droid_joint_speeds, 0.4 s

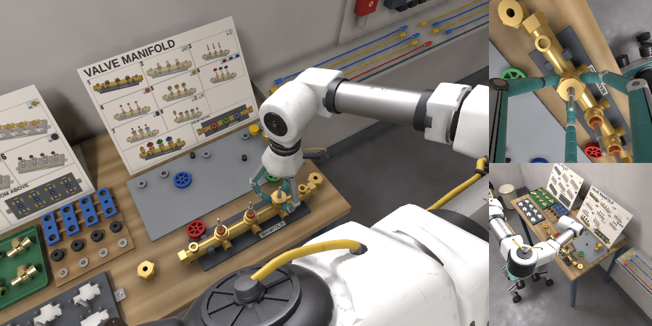R joints 49 84 -72 111 -102 71 83, 359 -402 66, 0 0 -100, -58 82 0, 31, tips 0 -21 198, 20 10 199, -18 12 199. Torso joints 511. Base. Camera 10 -193 769, 55 -20 -81, -38 -92 -3

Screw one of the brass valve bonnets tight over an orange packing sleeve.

[-0.03, -0.01, 0.04, 0.00, -0.01, 0.02, 0.54, 0.91, 0.000, 0.000, 0.000, -0.005, 0.010, 0.000, -0.007, -0.007, 0.001, 0.000, 0.000, 0.000, 0.000]
